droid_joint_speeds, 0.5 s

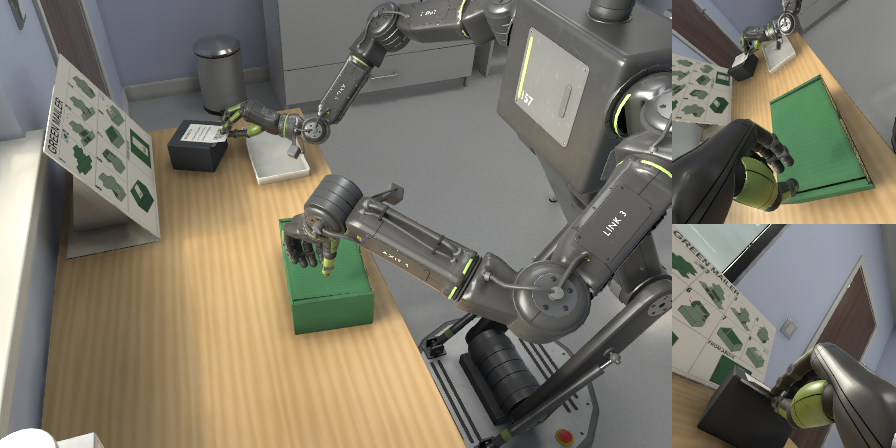R joints 56 58 -103 73 -45 -66 147, 597 -512 884, 77 -38 -52, 46 -24 86, 0, tips 16 40 124, 22 52 126, 4 52 124, -13 51 123, -27 49 109. L joints 64 27 -60 83 84 -76 -36, 515 59 950, -1 7 -100, -13 99 7, 14, tips 15 -32 125, 21 -62 125, 4 -61 126, -13 -62 121, -27 -64 110. Torso joints 455. Base. Camera 684 717 1641, -21 -72 -66, -96 29 -1

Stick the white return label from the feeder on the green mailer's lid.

[0.01, -0.05, -0.05, -0.08, -0.12, -0.21, 0.11, 1.00, 0.000, 0.000, 0.000, 0.000, 0.000, 0.000, 0.000, 0.000, 0.000, 0.000, 0.000, 0.000, 0.000, 0.000, 0.000, 0.00, 0.00, 0.00, 0.00, 0.00, 0.00, 0.00, 0.86, 0.000, 0.000, 0.000, 0.000, 0.000, 0.000, 0.000, 0.000, 0.000, 0.000, 0.000, 0.000, 0.000, 0.000, 0.000, -0.002, 0.000, 0.000, 0.000]
